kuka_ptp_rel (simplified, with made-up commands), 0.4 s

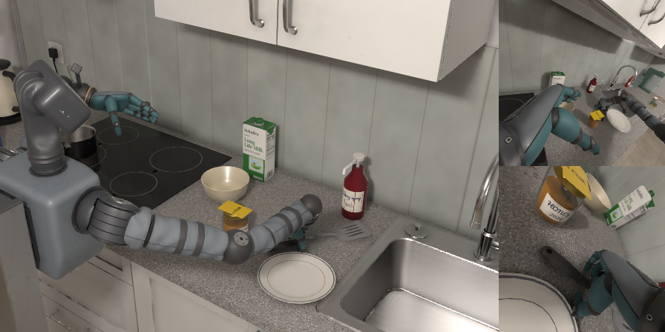R joints 58 45 -44 48 90 -68 -73, 564 -330 1, 13 -9 -99, 54 84 0, 29, tips 15 15 107, 16 75 108, 6 43 72, -10 40 63, -21 40 57. L joints 50 43 -6 123 -91 81 -116, 395 76 326, -10 -83 -54, -97 19 -11, 96, tips 15 12 123, 21 -106 124, 4 -106 125, -13 -107 122, -28 -104 102. Torso joints 771. Camera -633 -1029 1042, 71 50 -50, 58 -81 1

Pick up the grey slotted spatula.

R: PTP_REL {A1 0.25, A2 0.95, A3 0.15, A4 2.20, A5 -0.30, A6 -0.39, A7 2.40}
R: GRIP(27.9)
R: SET_thumb({thumb_x 1.8, thumb_y 2.9, thumb_z 0.3})
R: SET_ring({ring_x 0.9, ring_y -1.1, ring_z 1.2})
R: SET_little({little_x -0.4, little_y 0.1, little_z 1.4})
